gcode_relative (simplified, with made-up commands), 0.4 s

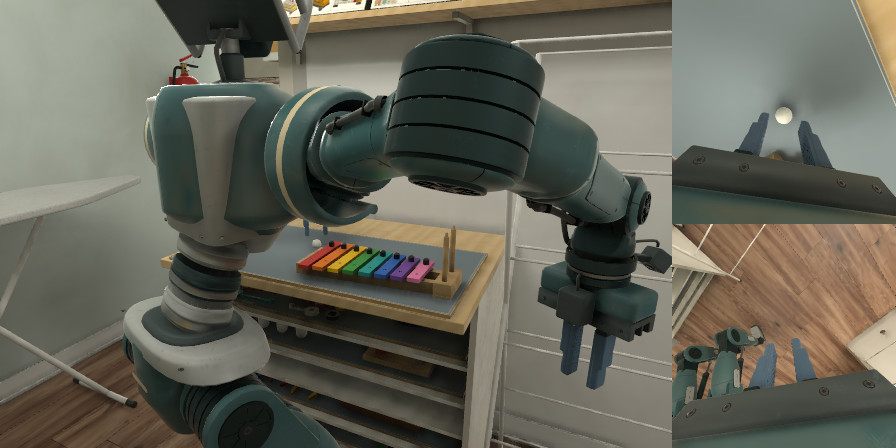R 189 -499 125, 0 0 -100, -21 -98 0, 23. L 446 328 60, 0 0 -100, 86 -52 0, 42. Base. Camera -348 -666 460, 63 72 -29, 75 -66 -2

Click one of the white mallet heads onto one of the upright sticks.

T2 G91 G1 X-0.4 Y-1.4 Z-9.1 A0.0 B0.0 C0.4 S42.3
